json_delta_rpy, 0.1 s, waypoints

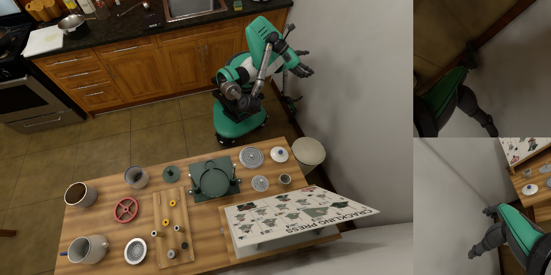R 450 73 1102, 37 86 -37, 84 -47 -27, 96, tips 15 -12 123, 21 106 124, 4 106 125, -13 107 122, -28 104 102. L 269 533 324, 31 95 -8, 1 8 100, 96, tips 15 36 106, 22 -130 107, 3 -143 101, -12 -131 105, -31 -125 83. Base. Camera 909 -715 1762, -47 18 -86, 49 87 -9

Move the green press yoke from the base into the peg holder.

{"right": {"position": {"x": 0.2, "y": 0.3, "z": -0.3}}, "left": {"position": {"x": -14.0, "y": -44.7, "z": 1.0}, "rotation": {"roll": -8.7, "pitch": -12.2, "yaw": 6.4}, "index": {"index_x": -0.7, "index_y": 0.4, "index_z": -0.1}, "middle": {"middle_x": 0.3, "middle_y": 9.4, "middle_z": 5.0}, "ring": {"ring_x": 0.1, "ring_y": 0.1, "ring_z": 0.1}}, "base": {"forward": -0.1, "left": -0.3, "turn_left": 0.0}}
